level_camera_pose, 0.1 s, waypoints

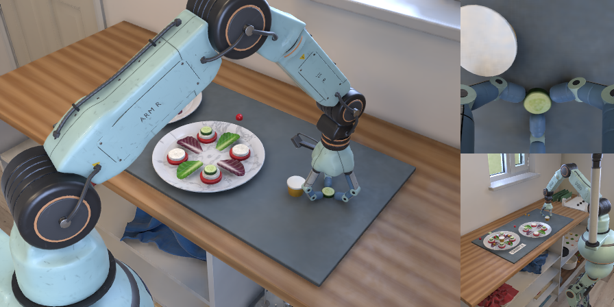R 211 818 867, 0 100 0, 91 0 41, 31, tips 0 -23 133, 20 12 133, -20 12 133. Base. Camera 829, -1 63 78, 100 2 0
R553705467500600500591500541031t500500500i500500500m500500500 B500500500

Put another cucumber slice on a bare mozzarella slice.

R553705467500600500591500541028t500501500i498498500m502498500
